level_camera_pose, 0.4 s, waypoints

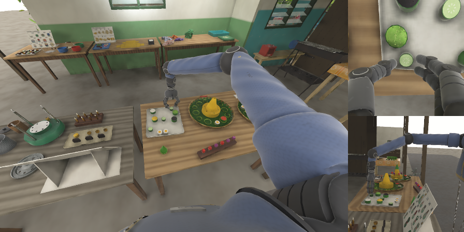R -24 718 824, 0 100 -1, -99 0 -14, 41, tips 0 -33 177, 15 31 178, -15 31 178. Base. Camera 1553, 0 72 69, 100 0 0
R494680456500600499401500486041t500500500i500500500m500500500 B500500500

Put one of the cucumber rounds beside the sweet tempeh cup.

R494685456500600499401500486032t500505500i500494500m500496501
